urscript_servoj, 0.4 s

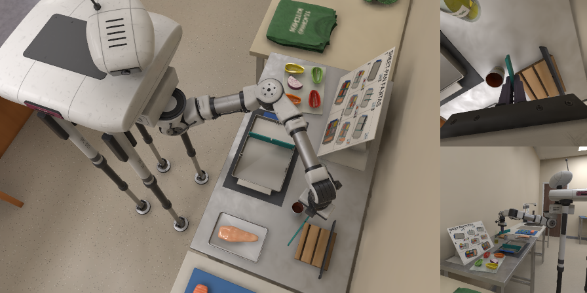R joints -32 105 99 85 75 82 -124, 808 -102 96, 1 0 -100, 95 -30 1, 4. Torso joints 650. Base. Camera 722 -508 1361, -23 38 -90, 93 37 -8
servoj([-0.5558, 1.8267, 1.7279, 1.4882, 1.3104, 1.4359, -2.1602])
rq_move(246)
set_torso([0.650])
set_base([0.000, 0.000, 0.0000])

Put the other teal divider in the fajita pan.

servoj([-0.8331, 1.8210, 1.6400, 1.8205, 1.3422, 1.4438, -1.6863])
rq_move(255)
